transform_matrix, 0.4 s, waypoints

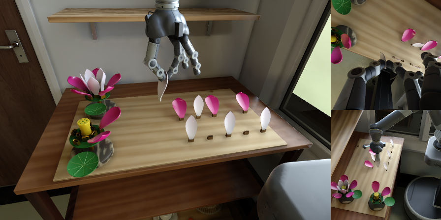R 514 283 261, 0 0 -100, 43 -90 0, 0, tips 0 -14 175, 30 100 174, 0 9 178, -30 100 174. Camera -1 347 488, 81 -10 -57, -11 -99 2
matrix: 0.902 0.431 0.003 0.514 0.431 -0.902 -0.003 0.283 0.001 0.004 -1.000 0.261; gripper: 0.000; thumb: 0.000 -0.014 0.175; index: 0.030 0.100 0.174; middle: 0.000 0.009 0.178; ring: -0.030 0.100 0.174

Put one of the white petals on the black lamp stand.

matrix: 1.000 0.011 0.000 0.469 0.011 -1.000 0.001 0.391 0.000 -0.001 -1.000 0.277; thumb: 0.000 -0.010 0.174; index: 0.030 0.100 0.173; middle: 0.000 0.002 0.175
